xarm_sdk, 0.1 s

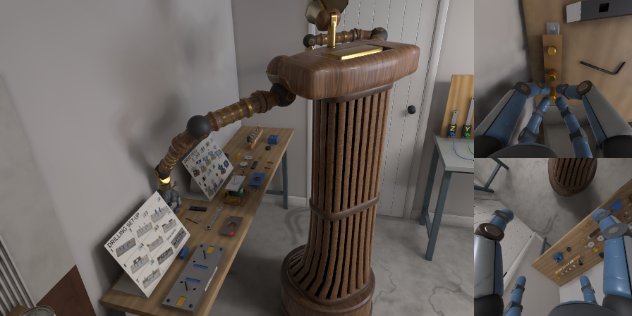R 498 -229 531, 0 0 -100, 71 71 -1, 195, tips 0 -110 179, 109 0 179, 0 109 179, -109 0 179. L 331 846 54, 0 5 -100, -2 -100 -5, 22, tips 0 21 179, 21 0 179, 0 -20 179, -21 0 179. Base. Camera -1283 1136 1195, 81 -37 -46, -45 -89 -8
right.set_servo_cartesian([497.9, -229.3, 531.2, -179.7, 0.1, 135.0])
right.set_gripper_position(850)
right.move_thumb(0.0, -109.6, 178.9)
right.move_index(109.4, 0.0, 179.0)
right.move_middle(0.0, 109.4, 179.0)
right.move_ring(-109.4, 0.0, 179.0)
left.set_servo_cartesian([330.5, 846.4, 54.4, -177.2, -0.1, -1.4])
left.set_gripper_position(94)
left.move_thumb(0.0, 20.8, 178.8)
left.move_index(20.6, 0.0, 178.9)
left.move_middle(0.0, -20.3, 178.6)
left.move_ring(-20.6, 0.0, 178.9)
base.move(0.0, 0.0, 0.0)

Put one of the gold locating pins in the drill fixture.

right.set_servo_cartesian([497.5, -229.6, 531.3, -179.7, 0.1, 135.0])
left.set_servo_cartesian([330.5, 846.2, 54.5, -177.2, -0.1, -1.4])
left.set_gripper_position(70)
left.move_thumb(0.0, 15.8, 178.7)
left.move_index(15.6, 0.0, 178.9)
left.move_middle(0.0, -16.3, 178.6)
left.move_ring(-15.6, 0.0, 178.9)
base.move(0.0, -0.1, 0.0)
